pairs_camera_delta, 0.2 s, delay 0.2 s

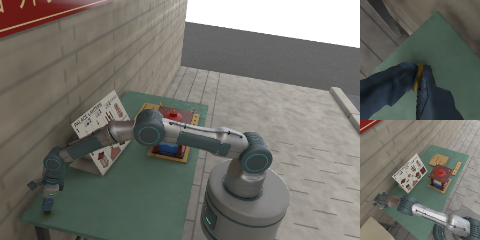R -548 356 1137, -35 85 40, -34 -51 79, 6. Base. Camera 985, 11 -85 -51

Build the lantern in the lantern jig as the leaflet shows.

position x=+70 y=-55 z=+9 rotation rx=+1.6 ry=-12.2 rz=-7.1 grip=-6 | base forward=+0 left=+0 turn_left=+0.0
